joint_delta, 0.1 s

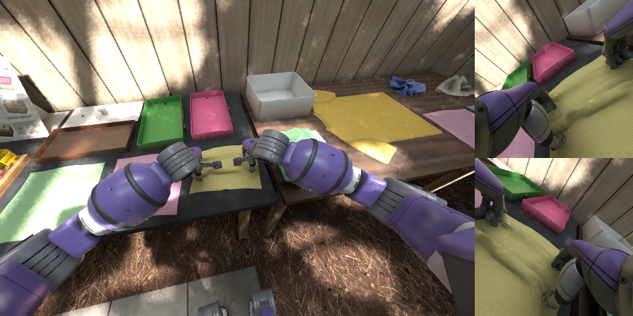R joints 61 40 -52 115 19 -80 57, 509 -131 15, 2 0 -100, 100 0 2, 54, tips 15 14 123, 21 81 125, 4 83 125, -12 81 122. L joints 67 28 -61 111 14 -86 63, 510 50 15, 3 0 -100, -100 0 -3, 54, tips 15 -14 124, 21 -81 126, 3 -84 125, -13 -81 122. Torso joints 408. Base. Camera 169 -16 482, 61 -13 -78, -21 -98 0

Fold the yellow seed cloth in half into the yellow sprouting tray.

R495501497499496503501489t501518498i500488498m500495499r500497500 L496500496500496503502479t502476496i500513498m501507499r500503500 B500500500
